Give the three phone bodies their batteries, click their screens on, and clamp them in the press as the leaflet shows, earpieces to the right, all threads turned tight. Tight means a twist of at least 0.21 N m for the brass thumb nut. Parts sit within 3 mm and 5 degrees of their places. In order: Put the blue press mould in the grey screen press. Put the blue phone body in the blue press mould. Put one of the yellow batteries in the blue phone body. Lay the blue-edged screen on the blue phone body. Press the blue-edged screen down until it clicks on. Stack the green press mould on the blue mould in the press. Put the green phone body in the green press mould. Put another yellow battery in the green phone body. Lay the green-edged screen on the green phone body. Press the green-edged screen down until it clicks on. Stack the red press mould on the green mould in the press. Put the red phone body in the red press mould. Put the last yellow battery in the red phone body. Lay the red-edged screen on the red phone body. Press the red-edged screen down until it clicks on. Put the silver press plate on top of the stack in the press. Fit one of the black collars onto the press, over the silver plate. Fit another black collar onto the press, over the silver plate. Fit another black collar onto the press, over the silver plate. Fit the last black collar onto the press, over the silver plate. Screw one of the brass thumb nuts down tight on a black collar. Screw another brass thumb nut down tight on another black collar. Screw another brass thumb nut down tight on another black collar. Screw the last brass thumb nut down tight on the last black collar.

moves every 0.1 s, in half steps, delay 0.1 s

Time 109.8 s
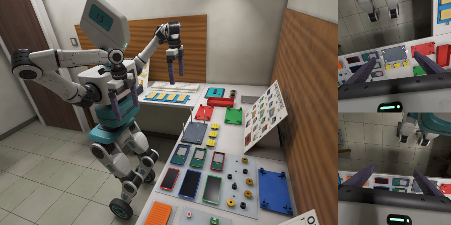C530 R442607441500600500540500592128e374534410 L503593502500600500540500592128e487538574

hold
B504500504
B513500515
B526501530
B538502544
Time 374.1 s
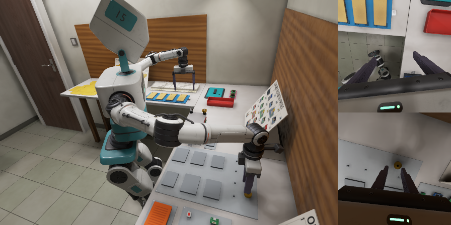C530 R564668376500600500476500403042e493582364 L516637566500600500599500487122e458588611

R506502493498498500500
hold
hold
R500506500500504498500
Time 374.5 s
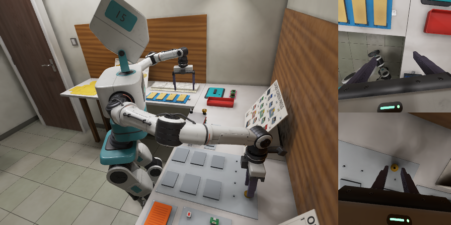C530 R566669373500600500479500402042e494582365 L516637566500600500599500487122e458588611

R500514500500508498500
R500522500500508500500
R501530502500506500500
R500532502
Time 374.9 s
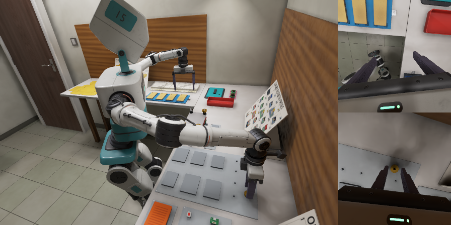C530 R566672373500600500475500403042e494583365 L516637566500600500599500487122e458588611

R500528500
R500516500
hold
hold
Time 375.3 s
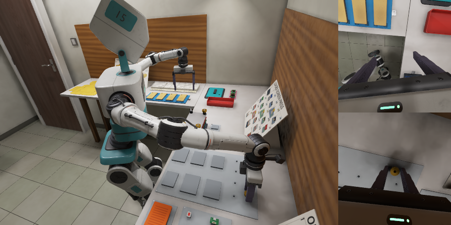C530 R566677373501600500474500403042e495586365 L516637566500600500599500487122e458588611

hold
R500500498500500500473
hold
hold
hold
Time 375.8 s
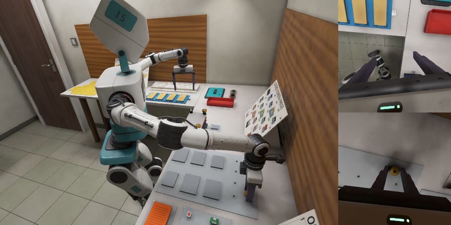C530 R566677373501600500474500403042e495586365 L516637566500600500599500487122e458588611

hold
hold
R500496502
R499476504500498500500
R496454507500492500500
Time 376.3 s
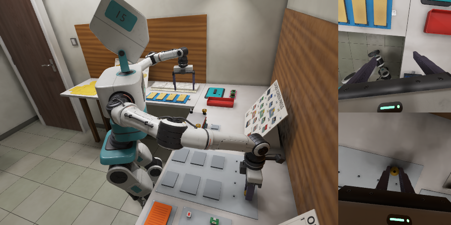C530 R566677373500600500474500403028e495586365 L516637566500600500599500487122e458588611

R491452529500474500500
R483462551500454502500
R476470572500436502500
R473472586500422500500
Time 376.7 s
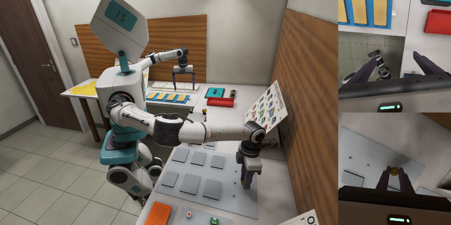C530 R564668379501600500493500400028e493582364 L516637566500600500599500487122e458588611

R471474592502416500500e499480504
R469474593501416502500
R469474593500416502500
R471474594500416502500
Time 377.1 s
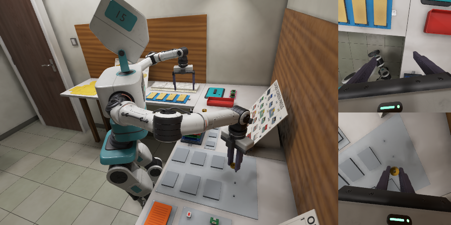C530 R557662401501600500559499419028e493578365 L516637566500600500599500487122e458588611

R471474594502416500500
R469476593502416500500e520480528
R469474593500416502500e524480535
R471474594500416502500e527484540
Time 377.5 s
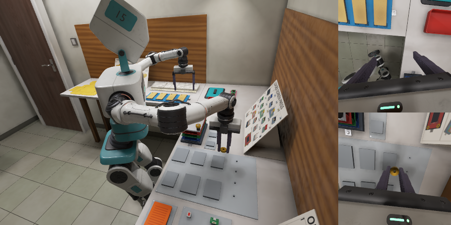C530 R550656422501600500596499471028e496574369 L516637566500600500599500487122e458588611

R471476594500416502500
R471474594500416500500
R469474593502416500500
R471474594502416500500
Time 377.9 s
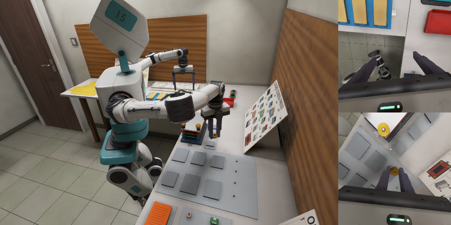C530 R545651440501600499597500526028e503571379 L516637566500600500599500487122e458588611

R471474594500416502500e526484560
R469474593500416502500
R471474594500414500500
R471476594500414500500
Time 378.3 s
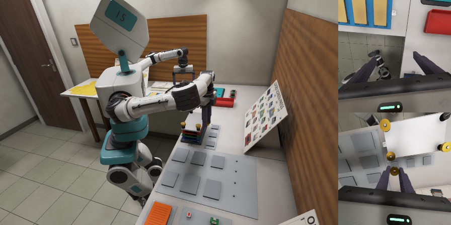C530 R537645463500600499555500584028e509568392 L516637566500600500599500487122e458588611

R471476594500416500500
R471476594502416500500
R469478593502416500500e509494579
R469484593500416500500
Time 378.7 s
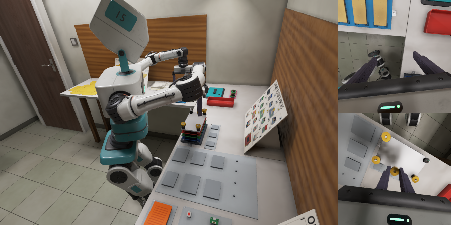C530 R531639483500600500493500600028e513568408 L516637566500600500599500487122e458588611

R471492594500416500500
R471502592500418500500
R474508580502428499500
R480512565502442499500
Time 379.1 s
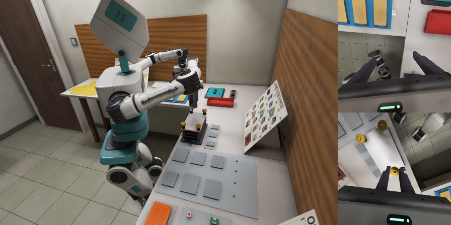C530 R524638503500600499437501577028e514569427 L516637566500600500599500487122e458588611

R488524540502464500500
R495532519500484500500
R499524506
hold
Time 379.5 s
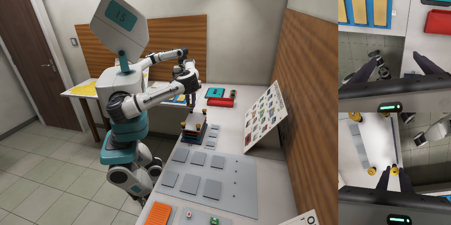C530 R522644511500600500420500561028e513573437 L516637566500600500599500487122e458588611

hold
hold
R500500500500498500500
R500504500
R500510500
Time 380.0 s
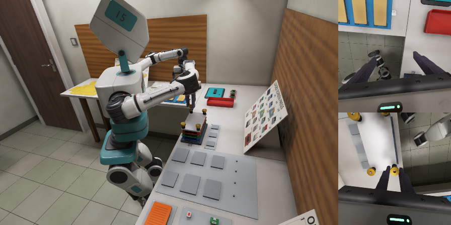C530 R522644511500600500420500560028e513574437 L516637566500600500599500487122e458588611

R500512500
R500512500
R500512500
R500512500
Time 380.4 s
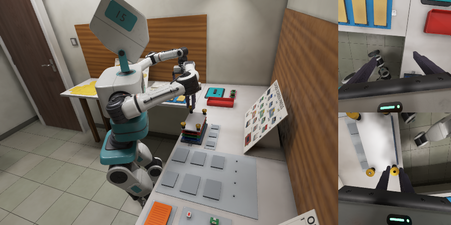C530 R522646511500600500420500560028e514575437 L516637566500600500599500487122e458588611

R500510500
R500510500
hold
hold
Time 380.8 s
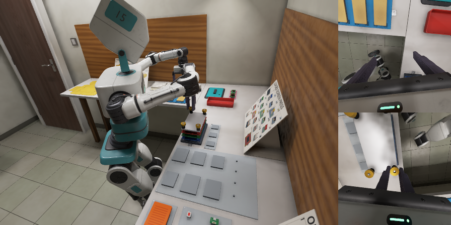C530 R522649511500600500420500560028e514576437 L516637566500600500599500487122e458588611

R500502500500546500500e498490500
R500502500500590500500
R500502500500606500500
R500502500500608500500
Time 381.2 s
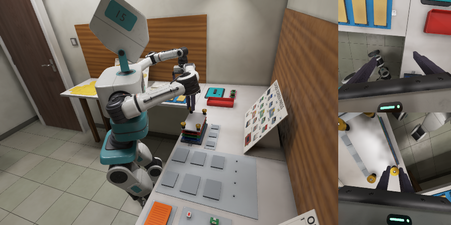C530 R522649511500600500436500577027e514575437 L516637566500600500599500487122e458587611

R500502498500608498500
R500502498500608498500e494478501
R500502498500608500500
R500502498500608500500
